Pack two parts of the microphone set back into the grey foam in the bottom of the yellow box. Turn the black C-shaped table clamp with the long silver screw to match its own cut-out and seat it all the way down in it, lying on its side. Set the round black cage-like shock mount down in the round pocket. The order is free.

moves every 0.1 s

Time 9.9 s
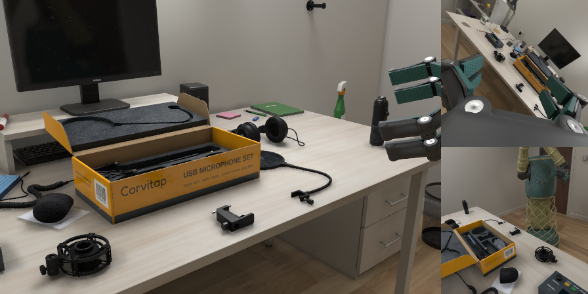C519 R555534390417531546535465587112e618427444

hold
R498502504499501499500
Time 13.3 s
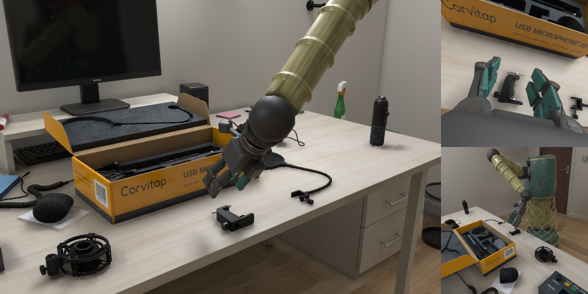C519 R505598487463578551581500558063e598479519

hold
hold
R500499499
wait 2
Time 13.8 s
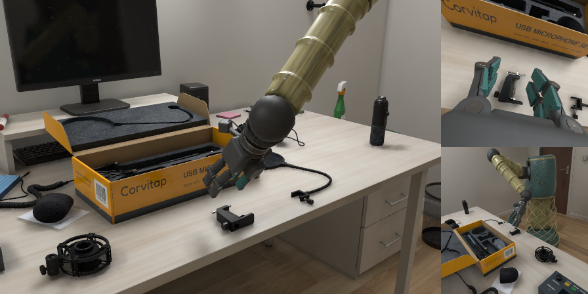C519 R505598486463578551581500558063e598479519

R500500500500500500490
R500505499
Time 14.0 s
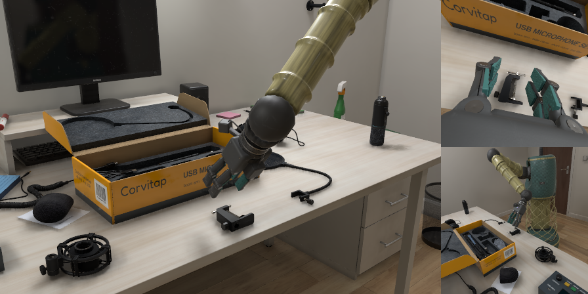C519 R504598486463578551581500558055e598479519

R500512497500500500475
R500517495
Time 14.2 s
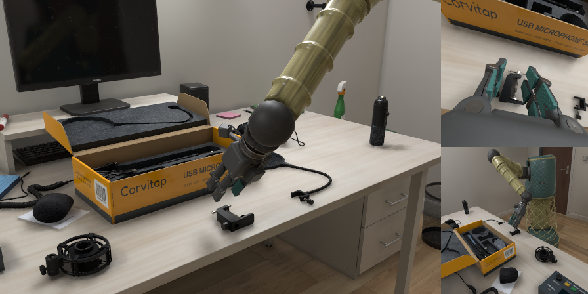C519 R504601486463578551581500558037e597480518

R500519495500500500492
R500518497
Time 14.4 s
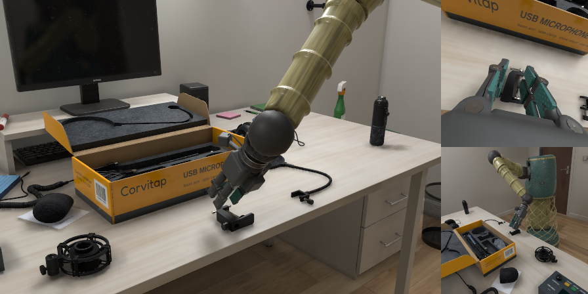C519 R504606485463578551581500558033e595483517

R500514498500500500494
R500511499
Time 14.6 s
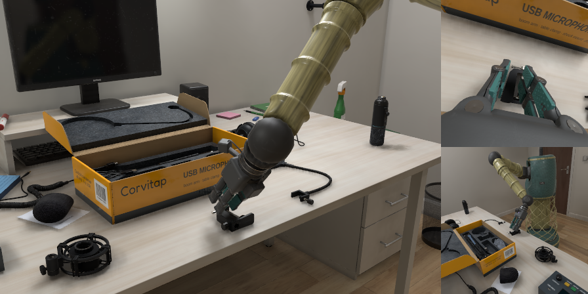C519 R504608484463578551581500558028e594485516

R500509500
R500506500
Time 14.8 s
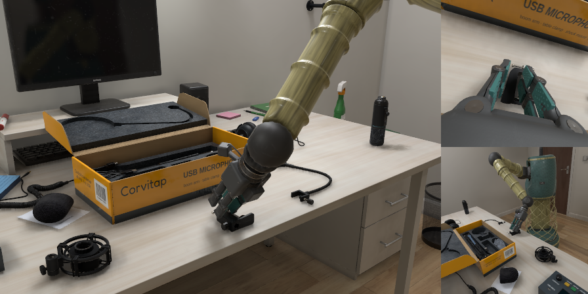C519 R504611484463578551581500558028e593486516

hold
hold
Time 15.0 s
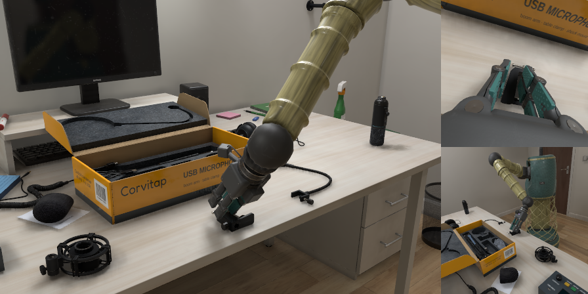C519 R504611484463578551581500558028e593486516

R501500499500500500473
hold
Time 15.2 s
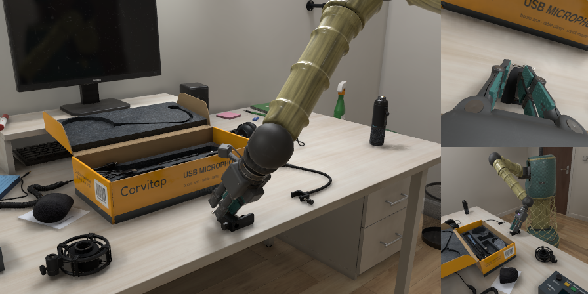C519 R504611484463578551581500558022e593486516

R500500500
hold
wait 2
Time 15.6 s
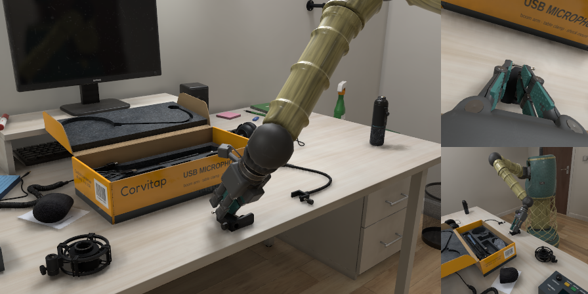C519 R504611484463578551581500558021e593486516

R500491500
R500482500
